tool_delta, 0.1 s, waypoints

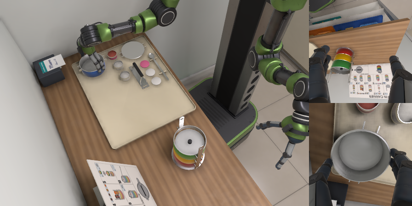R -357 1085 931, 0 100 0, 75 0 -67, 123, tips 0 -71 146, 12 69 147, -12 69 147. L 364 936 405, -41 91 -8, 19 0 -98, 126, tips 0 75 145, 12 -74 147, -12 -74 147. Base. Camera 1139, -3 85 53, 100 4 0

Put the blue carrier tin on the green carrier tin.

R500500499500500499498t500498500i500496500m500495500 L500501500 B500500500
